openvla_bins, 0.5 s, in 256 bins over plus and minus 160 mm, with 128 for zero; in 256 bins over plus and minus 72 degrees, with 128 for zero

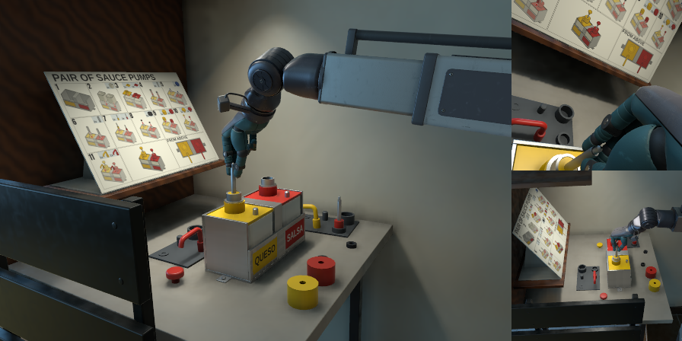R -41 0 816, -2 97 26, -48 -24 85, 0, tips 15 42 122, 23 60 122, 6 51 121, -8 29 64, -17 31 56. Base. Camera 388, -3 -98 -22

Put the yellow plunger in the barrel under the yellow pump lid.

128 134 129 128 128 128 1 127 126 129 129 130 128 128 128 128 128 128 128 128 128 128 128 128 128
